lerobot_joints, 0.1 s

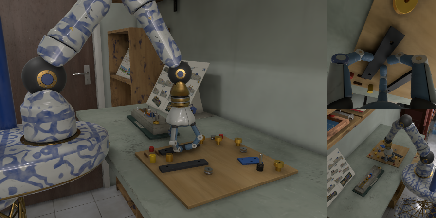R joints -4 33 -18 121 16 27 62, 441 -88 14, 1 -4 -100, 4 -100 4, 27, tips 0 -28 133, 16 12 130, -11 12 131. Torso joints 587. Base. Camera 39 -784 351, 42 87 -24, 90 -44 -1
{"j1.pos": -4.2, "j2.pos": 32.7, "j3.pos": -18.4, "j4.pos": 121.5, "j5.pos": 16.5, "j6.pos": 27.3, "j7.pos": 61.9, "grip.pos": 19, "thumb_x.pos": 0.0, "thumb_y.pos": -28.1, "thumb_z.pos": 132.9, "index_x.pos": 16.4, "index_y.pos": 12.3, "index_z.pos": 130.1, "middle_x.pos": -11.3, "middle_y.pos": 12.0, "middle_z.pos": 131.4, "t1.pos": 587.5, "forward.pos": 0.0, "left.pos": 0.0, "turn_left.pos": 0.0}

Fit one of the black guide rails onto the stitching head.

{"j1.pos": -7.0, "j2.pos": 29.3, "j3.pos": -19.7, "j4.pos": 121.4, "j5.pos": 14.3, "j6.pos": 30.7, "j7.pos": 62.8, "grip.pos": 9, "thumb_x.pos": 0.0, "thumb_y.pos": -17.2, "thumb_z.pos": 127.9, "index_x.pos": 11.4, "index_y.pos": 6.3, "index_z.pos": 126.1, "middle_x.pos": -4.3, "middle_y.pos": 3.0, "middle_z.pos": 124.4, "t1.pos": 587.7, "forward.pos": 0.0, "left.pos": 0.0, "turn_left.pos": 0.0}
